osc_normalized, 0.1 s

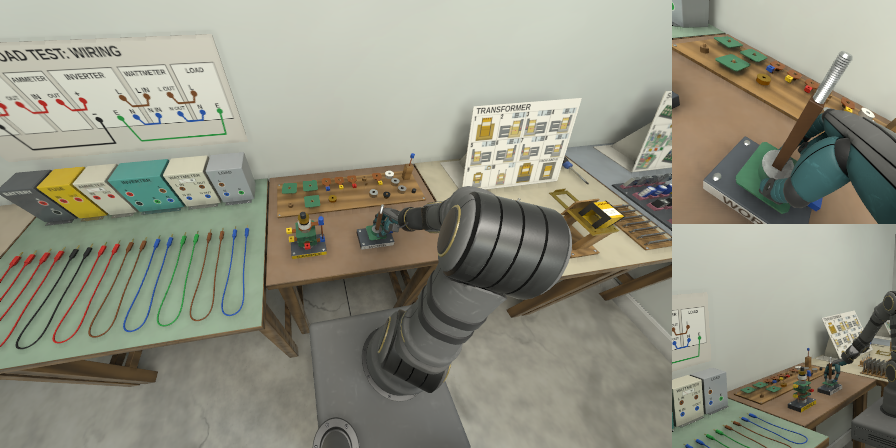R 406 -56 44, -1 39 -92, 100 2 0, 15, tips 12 21 104, 13 60 105, 5 38 52. Base. Head -10 52. Camera 13 146 614, 61 -11 -79, -17 -99 0

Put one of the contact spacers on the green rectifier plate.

[0.000, 0.000, 0.000, 0.000, 0.000, 0.000, 0.61, -0.006, -0.007, 0.000, 0.001, 0.013, 0.000, 0.000, 0.000, 0.000, 0.000, 0.000, 0.000, 0.000, 0.000]
